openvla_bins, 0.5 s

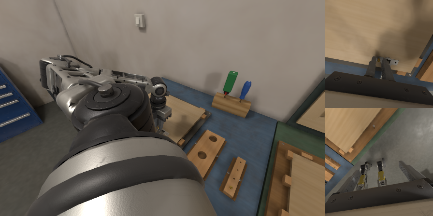R 363 286 53, 0 78 63, 31 60 -74, 110. L -18 83 618, 0 78 63, 76 40 -50, 17. Base. Head 72 39. Camera 1305, 0 -78 -63

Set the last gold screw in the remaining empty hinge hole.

128 128 128 128 128 128 255 163 135 87 128 128 128 46 128 128 128 128 128
